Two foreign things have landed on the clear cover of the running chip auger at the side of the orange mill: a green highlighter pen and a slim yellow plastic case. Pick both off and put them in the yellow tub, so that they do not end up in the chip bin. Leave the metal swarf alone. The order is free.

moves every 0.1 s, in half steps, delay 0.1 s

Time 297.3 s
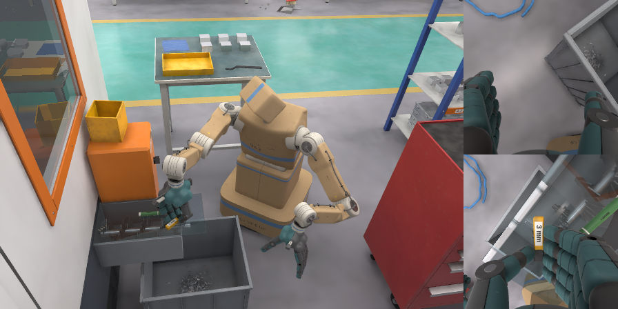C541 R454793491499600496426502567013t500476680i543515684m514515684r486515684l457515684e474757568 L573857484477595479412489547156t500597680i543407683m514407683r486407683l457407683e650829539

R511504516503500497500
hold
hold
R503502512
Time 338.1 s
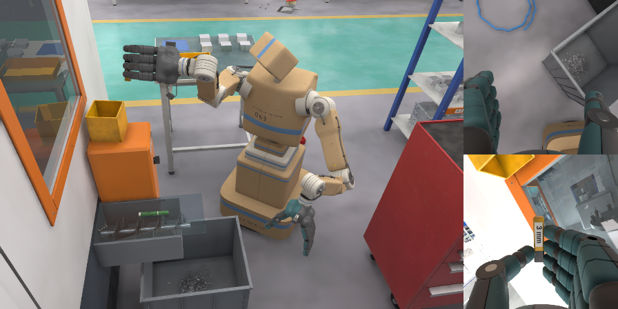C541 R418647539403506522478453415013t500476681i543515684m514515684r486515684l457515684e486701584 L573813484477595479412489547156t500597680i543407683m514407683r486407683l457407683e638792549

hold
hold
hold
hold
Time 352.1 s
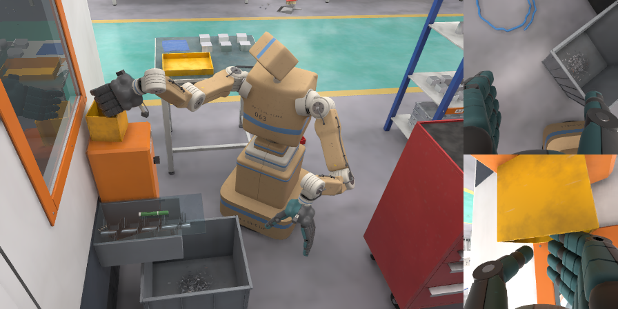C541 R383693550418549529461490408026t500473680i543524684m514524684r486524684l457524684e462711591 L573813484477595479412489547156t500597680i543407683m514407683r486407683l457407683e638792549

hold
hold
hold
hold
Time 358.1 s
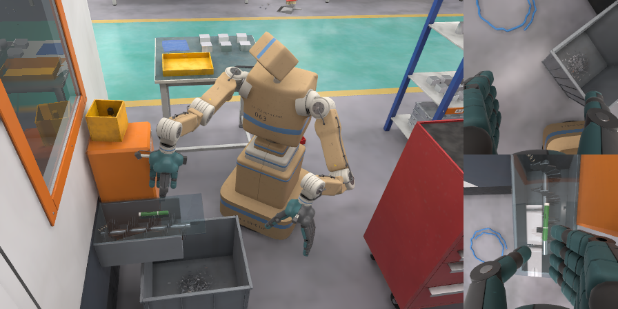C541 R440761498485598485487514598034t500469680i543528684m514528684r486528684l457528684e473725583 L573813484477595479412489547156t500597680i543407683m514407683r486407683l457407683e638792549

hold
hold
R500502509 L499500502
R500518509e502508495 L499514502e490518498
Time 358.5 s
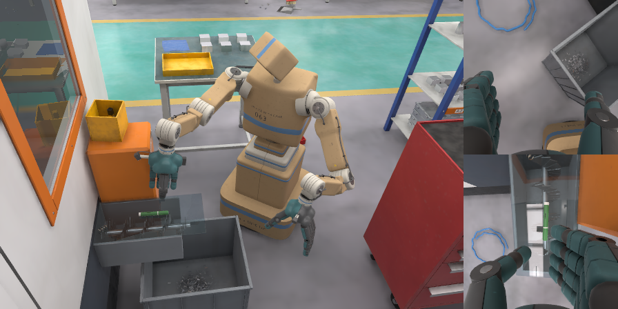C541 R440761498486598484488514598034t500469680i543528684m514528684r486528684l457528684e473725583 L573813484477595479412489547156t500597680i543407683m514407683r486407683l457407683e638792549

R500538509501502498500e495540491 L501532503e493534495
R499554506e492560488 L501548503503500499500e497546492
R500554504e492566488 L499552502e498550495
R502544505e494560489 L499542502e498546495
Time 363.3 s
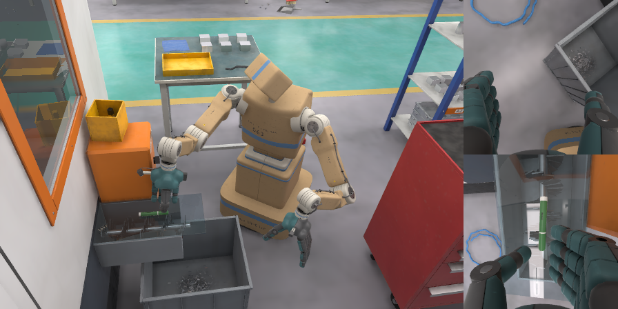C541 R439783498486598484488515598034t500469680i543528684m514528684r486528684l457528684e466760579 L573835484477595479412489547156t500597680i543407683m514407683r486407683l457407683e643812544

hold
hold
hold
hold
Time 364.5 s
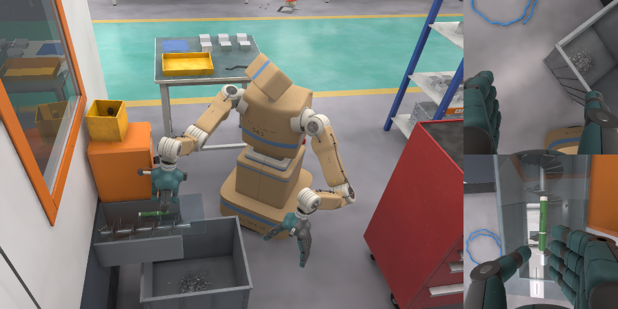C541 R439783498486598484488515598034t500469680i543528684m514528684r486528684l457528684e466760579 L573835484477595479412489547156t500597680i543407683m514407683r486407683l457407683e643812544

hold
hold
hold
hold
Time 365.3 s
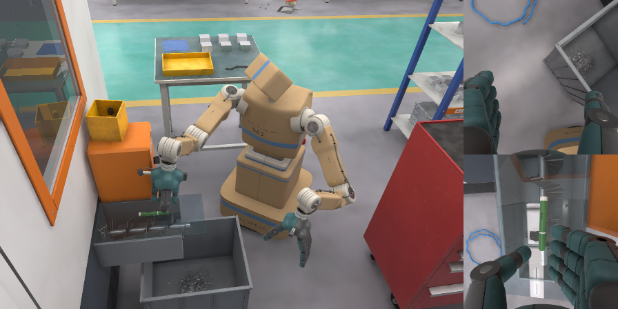C541 R439783498486598484488515598034t500469680i543528684m514528684r486528684l457528684e466760579 L573835484477595479412489547156t500597680i543407683m514407683r486407683l457407683e643812544

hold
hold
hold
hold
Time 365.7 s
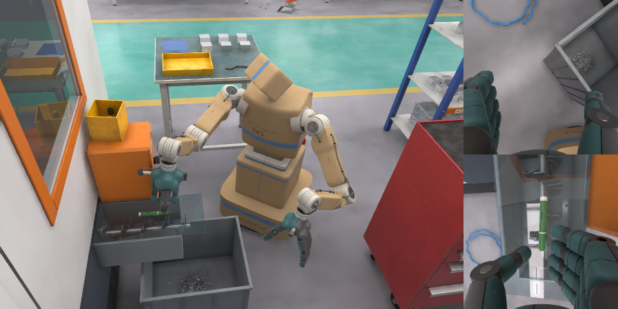C541 R439783498486598484488515598034t500469680i543528684m514528684r486528684l457528684e466760579 L573835484477595479412489547156t500597680i543407683m514407683r486407683l457407683e643812544

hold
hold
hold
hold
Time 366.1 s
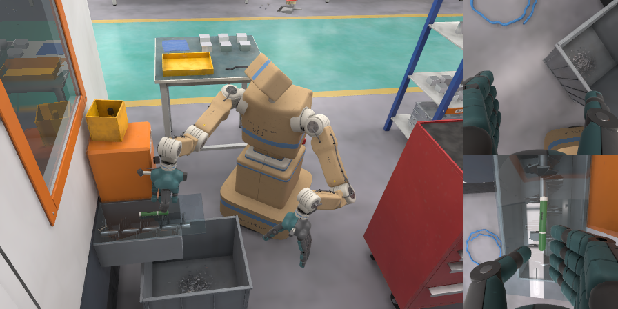C541 R439783498486598484488515598034t500469680i543528684m514528684r486528684l457528684e466760579 L573835484477595479412489547156t500597680i543407683m514407683r486407683l457407683e643812544

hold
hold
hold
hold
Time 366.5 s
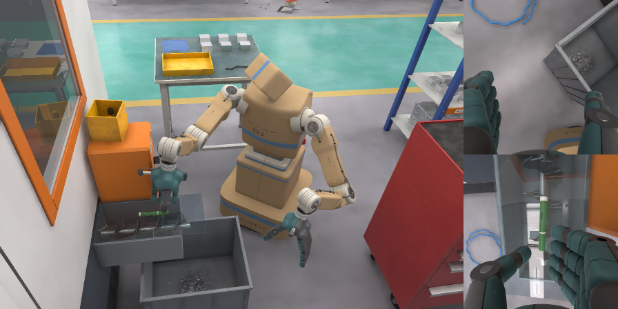C541 R439783498486598484488515598034t500469680i543528684m514528684r486528684l457528684e466760579 L573835484477595479412489547156t500597680i543407683m514407683r486407683l457407683e643812544

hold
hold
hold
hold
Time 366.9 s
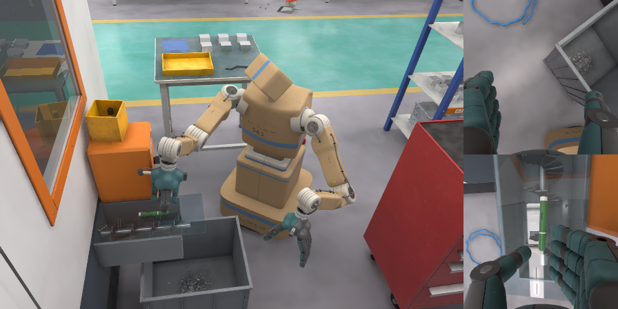C541 R439783498486598484488515598034t500469680i543528684m514528684r486528684l457528684e466760579 L573835484477595479412489547156t500597680i543407683m514407683r486407683l457407683e643812544

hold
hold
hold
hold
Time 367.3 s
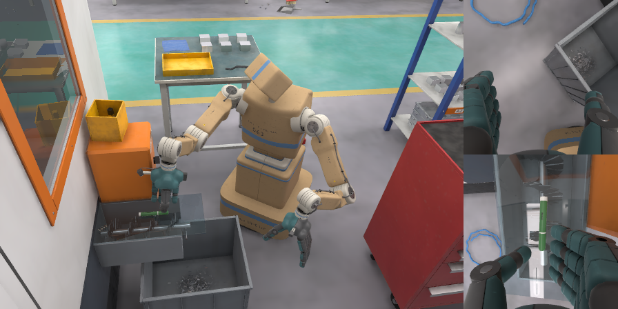C541 R439783498486598484488515598034t500469680i543528684m514528684r486528684l457528684e466760579 L573835484477595479412489547156t500597680i543407683m514407683r486407683l457407683e643812544

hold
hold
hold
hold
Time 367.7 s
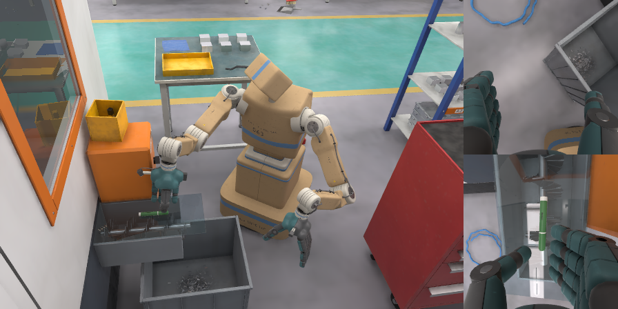C541 R439783498486598484488515598034t500469680i543528684m514528684r486528684l457528684e466760579 L573835484477595479412489547156t500597680i543407683m514407683r486407683l457407683e643812544

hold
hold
Rt500501500i500498500m500498500r500498500l500498500
R498500504501500498500t500502500i500499500m500499500r500499500l500499500
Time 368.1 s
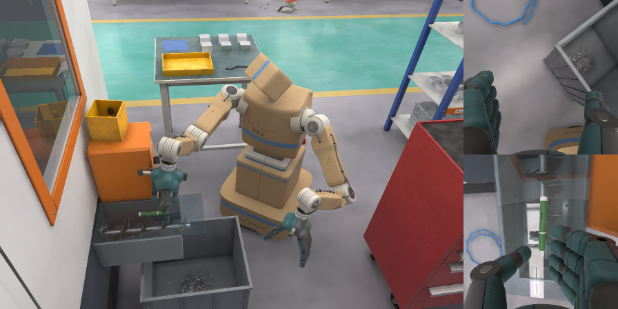C541 R439783498486598484488515598034t500469680i543528684m514528684r486528684l457528684e466760579 L573835484477595479412489547156t500597680i543407683m514407683r486407683l457407683e643812544

R498504505t500501500
R496506505502502496500t500501500
R496506505503502497500t500501500i500499500m500499500r500499500l500499500
R496504505503500497500
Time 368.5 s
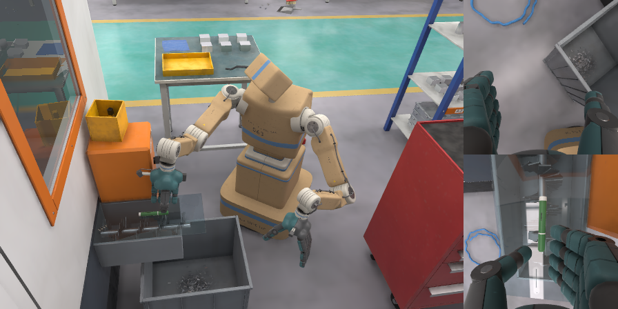C541 R439784498488598485489513598032t500470680i543527684m514527684r486527684l457527684e466758579 L573835484477595479412489547156t500597680i543407683m514407683r486407683l457407683e643812544

R498506505502500496500
R495506507502500496500
R496508505502500496500
R498506505502500496500
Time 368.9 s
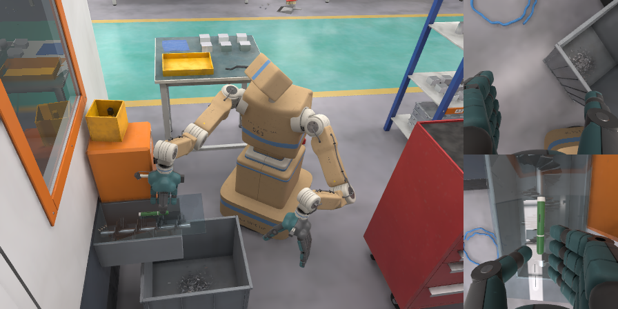C541 R438786498490599487489511599030t500470680i543526684m514526684r486526684l457526684e466757579 L573835484477595479412489547156t500597680i543407683m514407683r486407683l457407683e643812544

R498506505502500496500
R498506505502500496500
R497506507502500496500
R497506507502500496500
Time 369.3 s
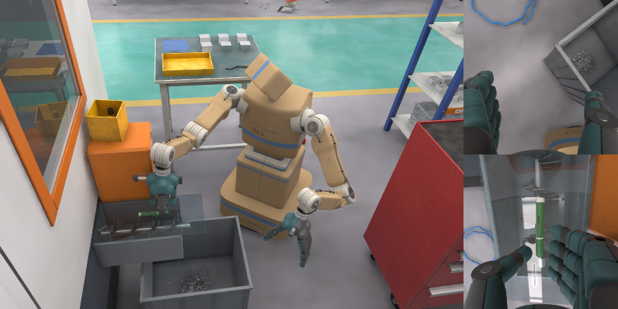C541 R437788498493599489489510599030t500470680i543526684m514526684r486526684l457526684e466754579 L573835484477595479412489547156t500597680i543407683m514407683r486407683l457407683e643812544

R497506507502500496500
R499506508502500496500
R499506508502500496500
R498508510503500497500
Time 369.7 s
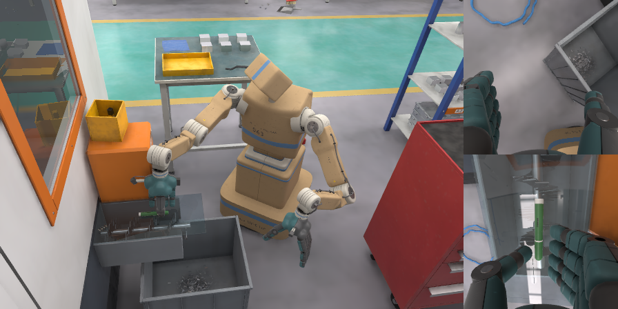C541 R436790498496600491490508599030t500470680i543526684m514526684r486526684l457526684e467749579 L573835484477595479412489547156t500597680i543407683m514407683r486407683l457407683e643812544

R498508514503500497500
R502506516
R502506514
R504506511
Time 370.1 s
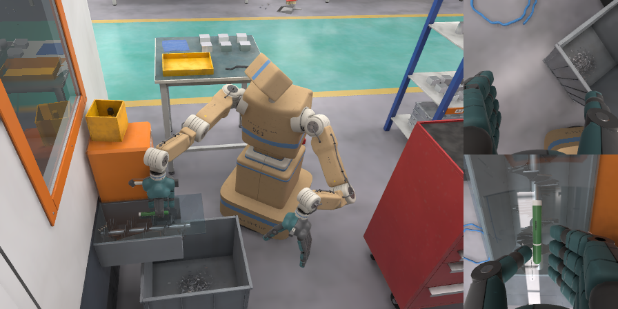C541 R435792499498600494490506599030t500470680i543526684m514526684r486526684l457526684e467746578 L573835484477595479412489547156t500597680i543407683m514407683r486407683l457407683e643812544

R504504511
R503498512
R504498511
R504498511
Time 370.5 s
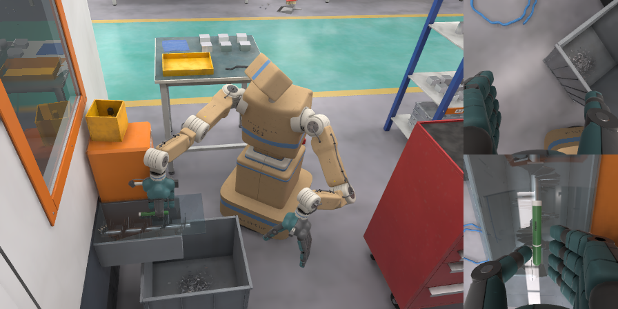C541 R435793499498600494489506599030t500470680i543526684m514526684r486526684l457526684e467745578 L573835484477595479412489547156t500597680i543407683m514407683r486407683l457407683e643812544

hold
hold
hold
Rt500503500i500496500m500496500r500496500l500496500
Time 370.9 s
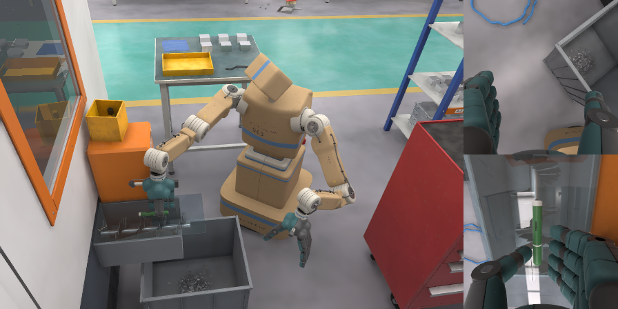C541 R435793498498600494490506599030t500470680i543526684m514526684r486526684l457526684e468745578 L573835484477595479412489547156t500597680i543407683m514407683r486407683l457407683e643812544

R505498513500502500500t500505500i500495500m500495500r500495500l500495500e516454494
R504484502495500502500i500495500m500495500r500495500l500495500e531420498
R507498514499500502500t500504500i500495500m500495500r500495500l500495500
Rt500504500i500495500m500495500r500495500l500495500 L501496503
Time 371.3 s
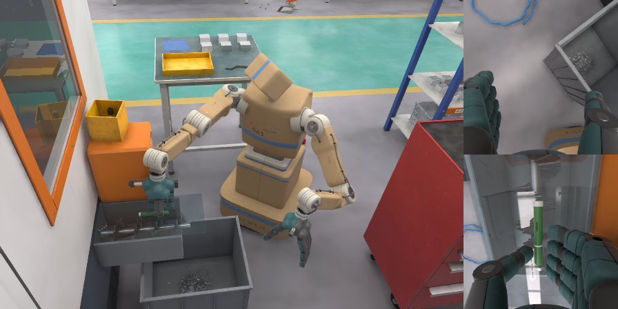C541 R435792497498600493490507599023t500474680i543522684m514522684r486522684l457522684e471735578 L573835484477595479412489547156t500597680i543407683m514407683r486407683l457407683e643812544

Rt500504500i500495500m500495500r500495500l500495500
R501498512498500499500t500504500i500495500m500495500r500495500l500495500
R503498512t500504500i500495500m500495500r500495500l500495500
Rt500504500i500495500m500495500r500495500l500495500
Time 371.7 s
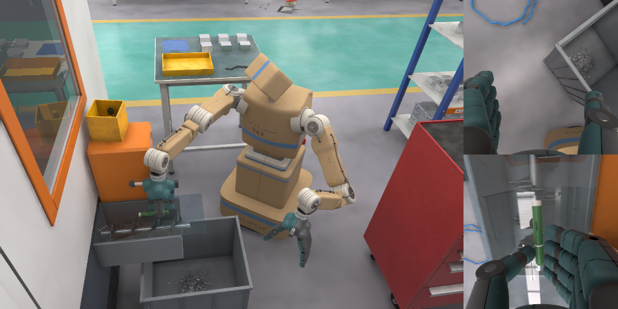C541 R435793498498600494490506599012t500478680i543516684m514516684r486516684l457516684e472732578 L573835484477595479412489547156t500597680i543407683m514407683r486407683l457407683e643812544

Rt500499500i500495500m500495500r500498500l500495500
Ri500494500m500500499r500501500l500494500
Rt500501500i500499500m500499500r500499500l500499500
Rt500505498i500499499m500499499r500499499l500499499
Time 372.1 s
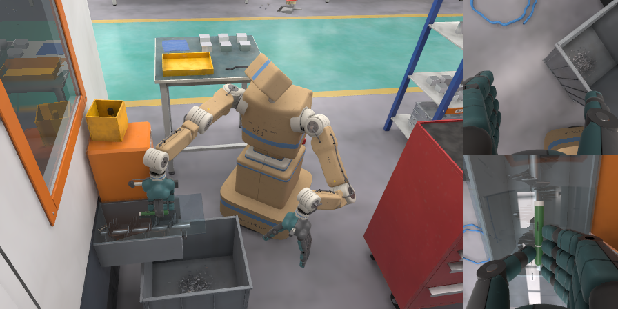C541 R435793498498600494490506599010t500477681i543512684m514512684r486512684l457512684e472732578 L573835484477595479412489547156t500597680i543407683m514407683r486407683l457407683e643812544

Rt500507498i500498499l500498499
hold
hold
hold
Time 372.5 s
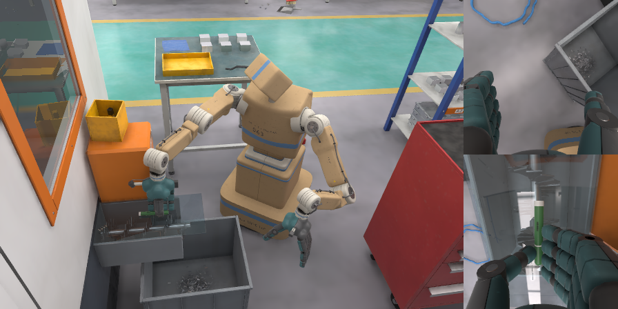C541 R435793498498600494490506599008t500479680i543512684m514512684r486512684l457512684e472732578 L573835484477595479412489547156t500597680i543407683m514407683r486407683l457407683e643812544

Rm500498499r500498499
hold
hold
hold
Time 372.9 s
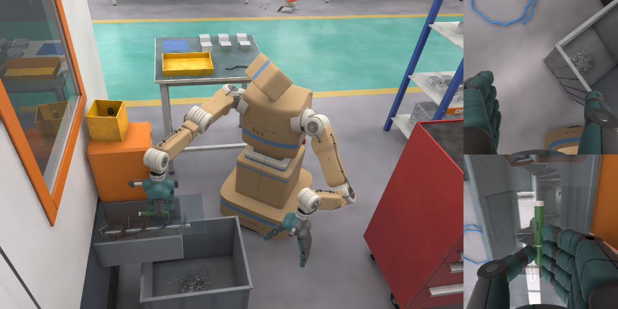C541 R435793498498600494490506599008t500479680i543512684m514512684r486512684l457512684e472732578 L573835484477595479412489547156t500597680i543407683m514407683r486407683l457407683e643812544

hold
hold
hold
hold
